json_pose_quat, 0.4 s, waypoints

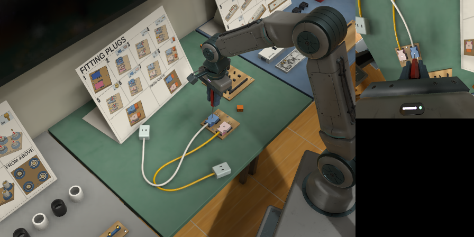R 497 -131 879, 0 0 -100, 90 -43 0, 20. Base. Camera 147 788 1932, 30 -57 -76, -90 -44 -2
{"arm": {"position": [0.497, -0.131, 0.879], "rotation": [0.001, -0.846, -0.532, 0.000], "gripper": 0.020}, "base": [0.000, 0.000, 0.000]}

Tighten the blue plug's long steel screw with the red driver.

{"arm": {"position": [0.497, -0.131, 0.878], "rotation": [0.001, -0.922, -0.387, 0.000], "gripper": 0.014}}
